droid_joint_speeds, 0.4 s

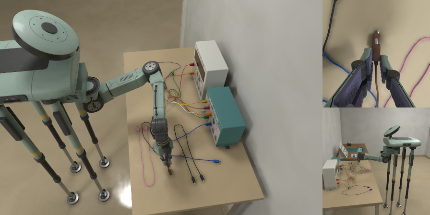R joints -18 103 85 115 -97 -77 -34, 584 -343 69, 10 -22 -97, -90 -43 0, 12. Torso joints 602. Base. Camera 477 -896 1175, 9 63 -77, 99 -14 0

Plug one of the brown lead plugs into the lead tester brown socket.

[-0.21, 0.13, 0.06, -0.26, 0.02, -0.08, -0.69, 1.00, -0.004, 0.000, 0.000, 0.000]
